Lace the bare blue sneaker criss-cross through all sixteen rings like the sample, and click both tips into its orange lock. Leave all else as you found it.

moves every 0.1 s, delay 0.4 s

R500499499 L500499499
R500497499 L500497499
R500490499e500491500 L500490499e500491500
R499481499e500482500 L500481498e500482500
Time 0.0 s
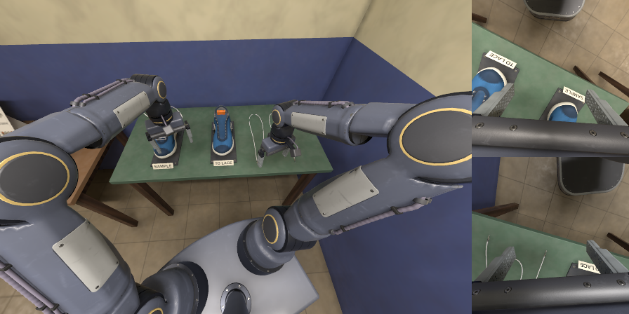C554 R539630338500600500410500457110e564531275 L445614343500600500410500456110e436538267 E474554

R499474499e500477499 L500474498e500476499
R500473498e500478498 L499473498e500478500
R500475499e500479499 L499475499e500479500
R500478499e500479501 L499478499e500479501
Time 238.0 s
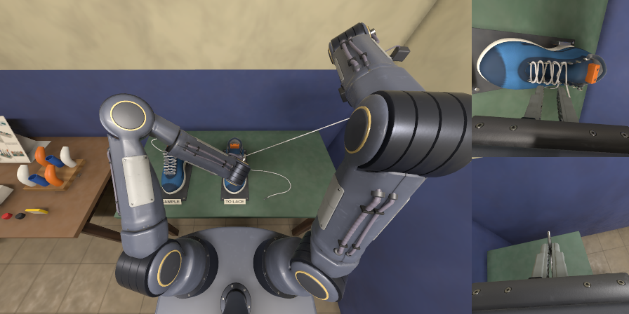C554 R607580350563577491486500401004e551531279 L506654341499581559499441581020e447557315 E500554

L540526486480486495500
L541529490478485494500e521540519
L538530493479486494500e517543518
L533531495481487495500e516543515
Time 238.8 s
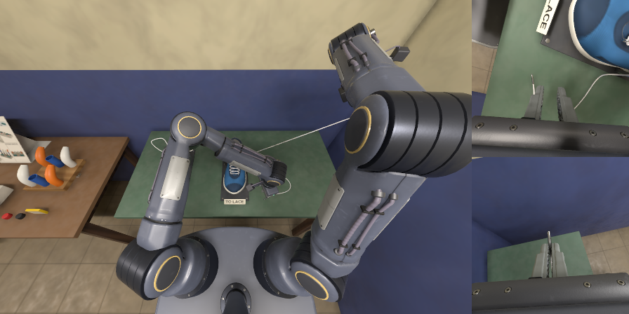C554 R607580350563577491486500401004e550531279 L537675326497599515465485593020e470581327 E500554

L501519499
L499506500
hold
hold
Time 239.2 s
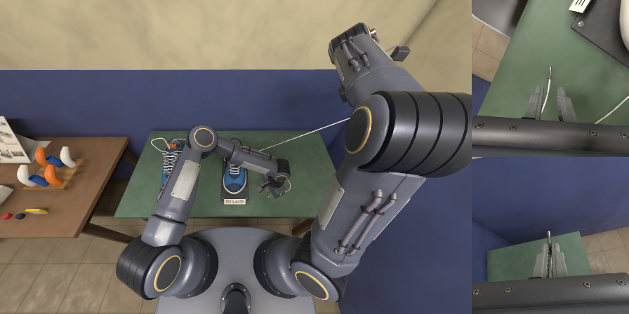C554 R607580350563577491486500401004e550531278 L544689325499600499455500589020e475595329 E500554

hold
hold
hold
hold
L499510500
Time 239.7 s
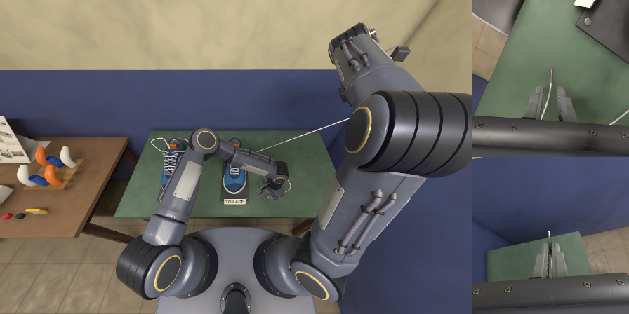C554 R607580350563577491486500401004e550531279 L544690325500600500455500590020e475596330 E500554

L498520500500499500500
L498520500
L499513499
L500506499
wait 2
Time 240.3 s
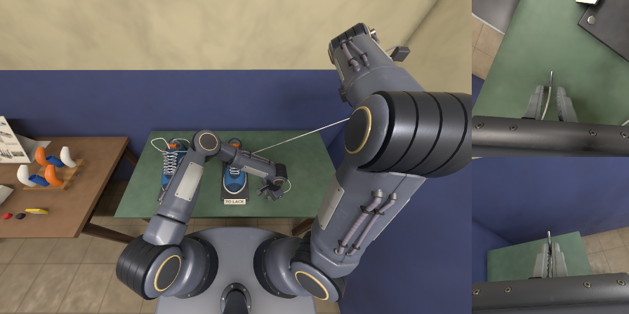C554 R607580350563577491486500401004e550531279 L544697325500600500455500589020e476600330 E500554

L499500499500500500480
hold
hold
hold
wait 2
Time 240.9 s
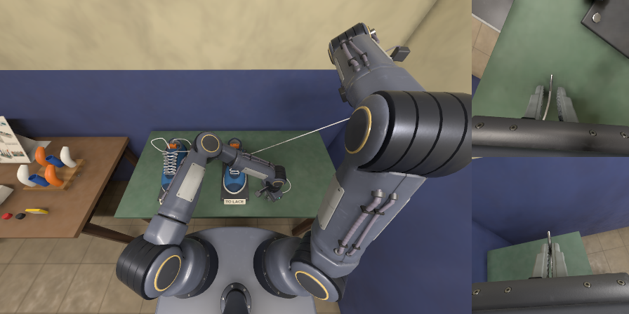C554 R607580350563577491486500401004e550531279 L544698325500600500455500589020e477601330 E500554

hold
hold
hold
L496478504501501500500
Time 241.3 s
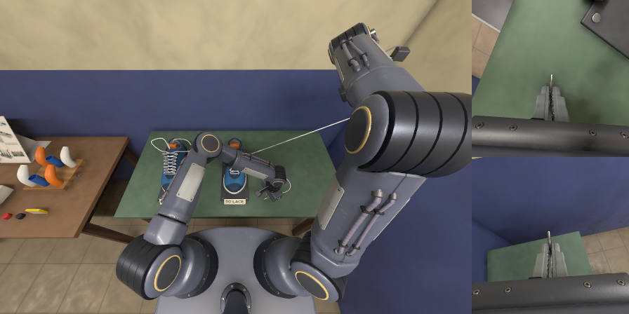C554 R607580350563577491486500401004e550531279 L544698325500600500455500589004e477601330 E500554

L493456509501503499500e482475501
L488446513501507498500e473473502
L483450514501512498500
L479454517502519497500
L475455519502524495500
L471459519503527494500e452485498
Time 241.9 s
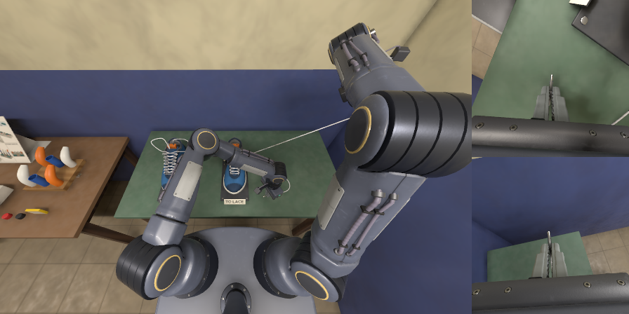C554 R607580350563577491486500401004e550531279 L542684328501600501459500591004e470592330 E500554

L469460520503529494500e450488496
L468463520503528494500e452494495
L467466522502526494500
L467475526500519493500
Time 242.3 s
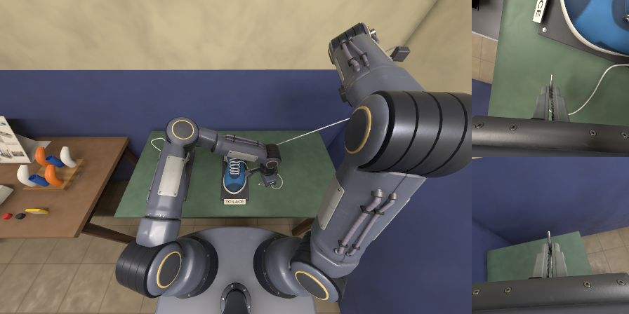C554 R607580350563577491486500401004e550531279 L532665336508600503490498599004e453583330 E500554

L468485529498512493500
L468496532496504493500
L471506530494498494500
L475513526494495495500e481523500
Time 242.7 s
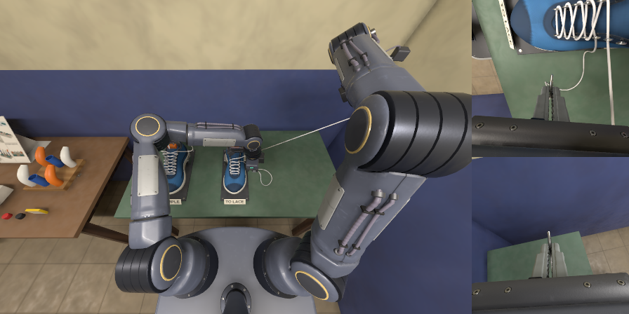C554 R607580350563577491486500401004e551531279 L521653344517599501522495597004e433581327 E500554

L481515520496495496500e487521501
L488517511498496498500e492516501
L493516505499498499500
L498510501
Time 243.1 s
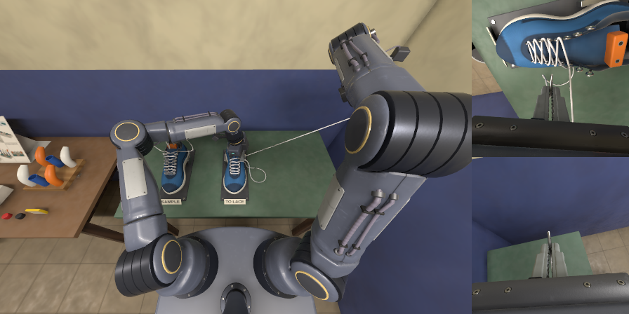C554 R607580350563577491486500401004e551531278 L508652358526596494526499597004e422588326 E500554

hold
L500500499
hold
hold
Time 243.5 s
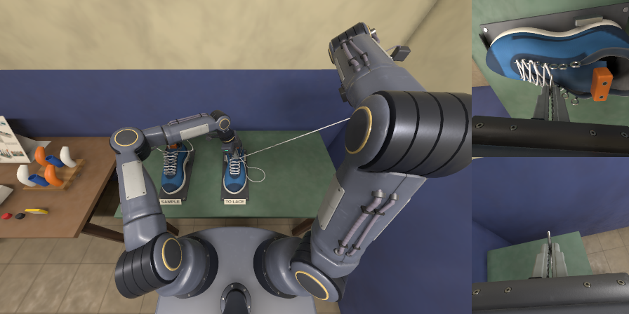C554 R607580350563577491486500401004e551531278 L503659362530595492522502598004e420593326 E500554

hold
hold
L501500499
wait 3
L497500499
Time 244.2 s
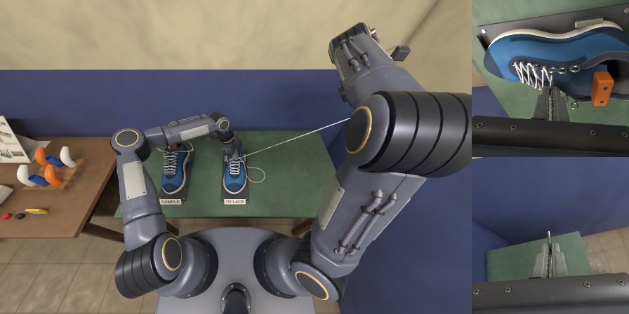C554 R607580350563577491486500401004e551531278 L503660362530595492522502598004e420593326 E500554

L495500499500500499500
L494501500
L494501500
L494501500500498501500
L493502501499497503500
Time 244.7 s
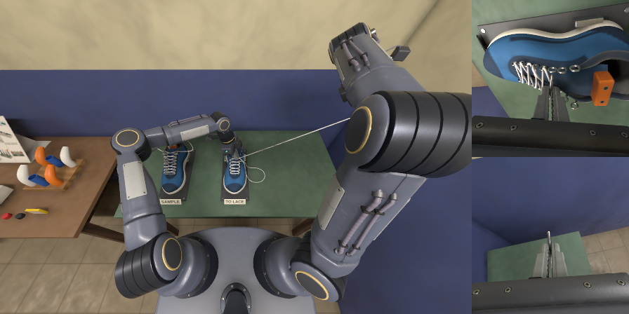C554 R607580350563577491486500401004e551531278 L503660362530595492522502598004e419594326 E500554

L492502501499497504500
L493502501500497504500
L495501500
L498500500
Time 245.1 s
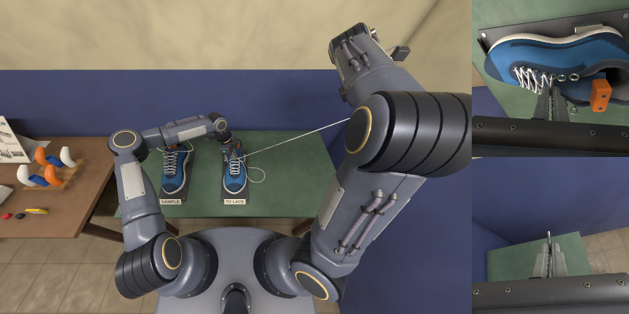C554 R607580350563577491486500401004e551531278 L500661363529595492519502598004e418593325 E500554

hold
hold
hold
L501500499500500500510
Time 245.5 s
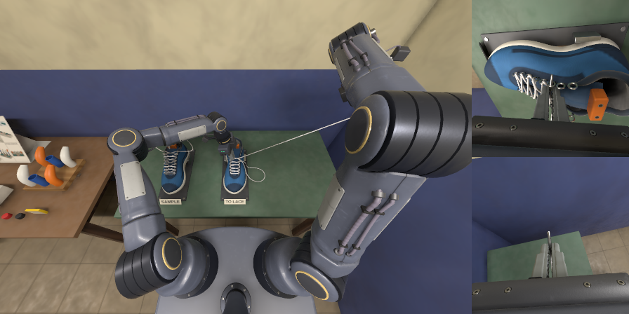C554 R607580350563577491486500401004e551531278 L498661363526596493517503599004e418592325 E500554

L501500499500500500509
hold
L500499499
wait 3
L500496498
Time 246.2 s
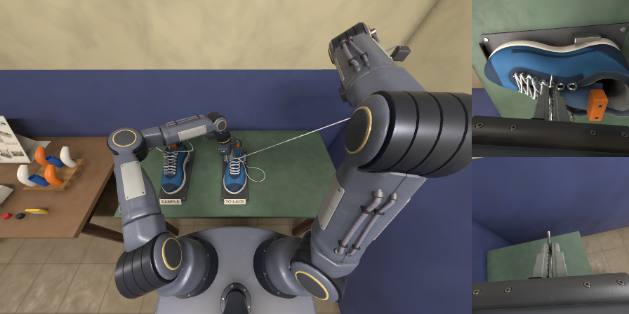C554 R607580350563577491486500401004e551531278 L498661364526596492517503599013e418592325 E500554

L500491498
L500486499
L499485500501499500500
L495491499509495500500e489490492
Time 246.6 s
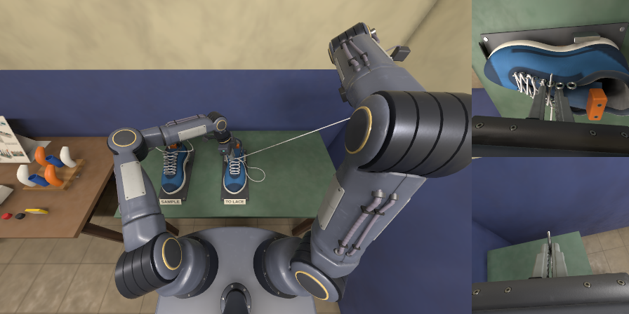C554 R607580350563577491486500401004e551531278 L498661363526596492517503599013e418592325 E500554

L489499498518491501500
L486503496522490501500
L485504496523489501500
L485504497523489501500e491476484
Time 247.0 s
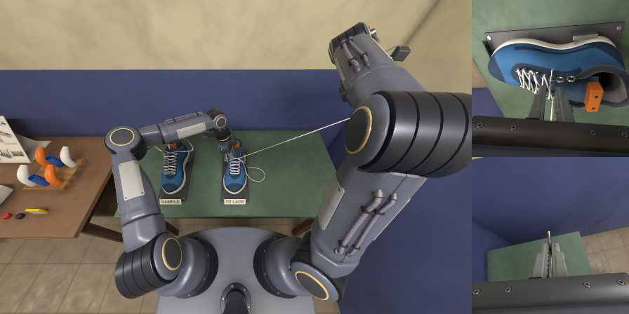C554 R607580350563577491486500401004e551531278 L498656364526596494515502599013e417588323 E500554

L487504497521490500500
L492502497513494500500
hold
L500499500501499500500
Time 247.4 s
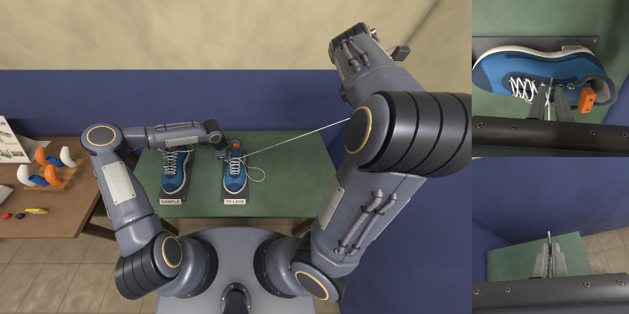C554 R607580350563577491486500401004e551531279 L491658363522592532499467594013e410578316 E500554

hold
hold
hold
hold
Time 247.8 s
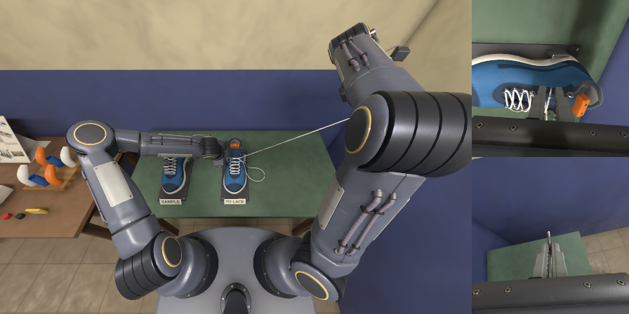C554 R607580350563577491486500401004e551531279 L490659362520588544494456590013e410575314 E500554

hold
L501505502500500497500
L502511505500500494500
L502512506500500495500
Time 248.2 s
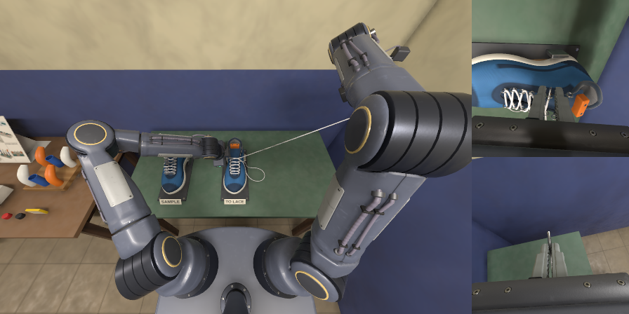C554 R607580350563577491486500401004e551531279 L490659362520587544494456590013e410575314 E500554

L502508504
L502504502
L501502500
L501501499
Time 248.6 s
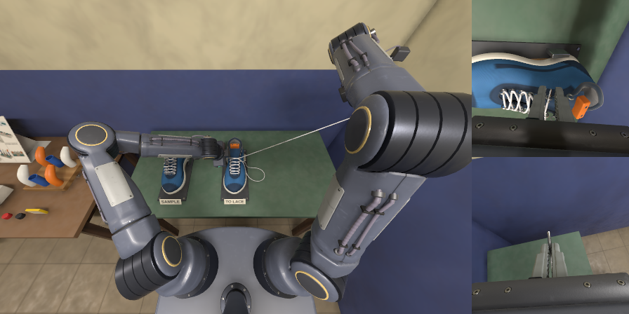C554 R607580350563577491486500401004e551531279 L490662364524586544492457590013e408579315 E500554

hold
hold
L500499499500500500487
hold
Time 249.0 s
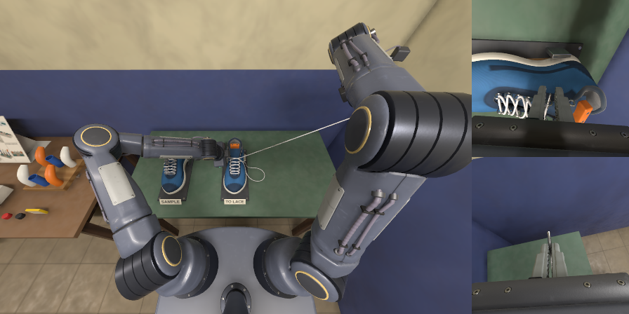C554 R607580350563577491486500401004e551531279 L491664365525586544491457590013e409580316 E500554

hold
hold
hold
hold
hold
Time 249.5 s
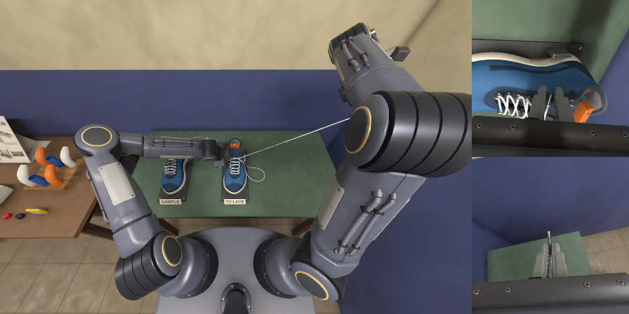C554 R607580350563577491486500401004e551531279 L491664365525586544491457590003e409580316 E500554

hold
L488500498499499500500
L476502495497497501500
L469506490492493502500
L470510485487489504500e492497493
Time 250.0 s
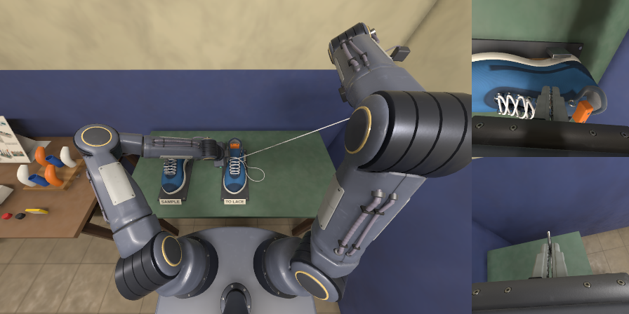C554 R607580350563577491486500401004e551531279 L491664365525586544491457590003e409580316 E500554

L471515480481485506500e498502499
L472517476478482507500e501505503
L470520474478482507500e499507503
L467523473481484506500e495509501
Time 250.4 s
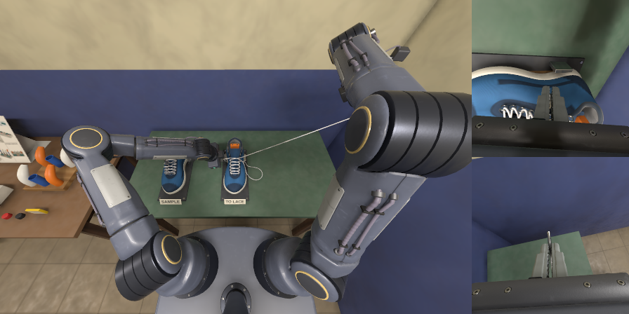C554 R607580350563577491486500401004e551531279 L478667361517592534482469593003e405578312 E500554

L464527473485487505500e489511497
L463529475489490504500e486512494
L466531479493495502500e485514493
L475531485497498501500e488516496
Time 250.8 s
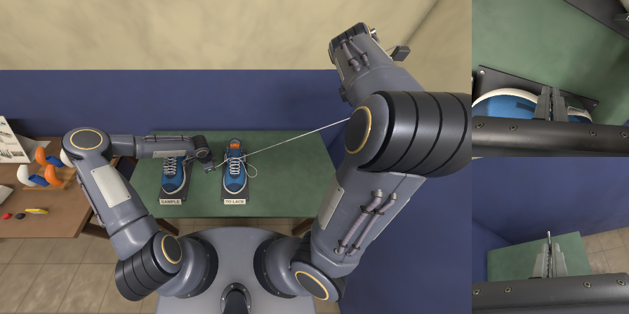C554 R607580350563577491486500401004e551531279 L465676350503600509461493592003e403581312 E500554

L490531493e497520505
L504528501e505522512
L507520503
L504511501500500500517
